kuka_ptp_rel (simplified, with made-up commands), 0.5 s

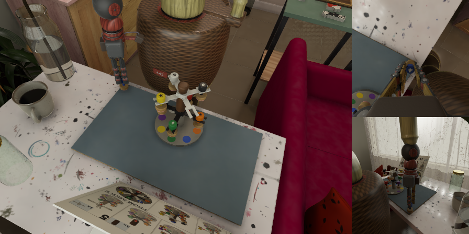R joints 23 1 54 120 2 5 30, 296 -113 72, 0 0 -100, -83 -56 0, 24. Torso joints 258. Camera 783 330 680, -55 -23 -80, -45 89 5

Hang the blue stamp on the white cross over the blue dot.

PTP_REL {A1 -1.32, A2 -1.78, A3 -1.86, A4 1.51, A5 -0.73, A6 2.17, A7 1.55}
GRIP(19.3)
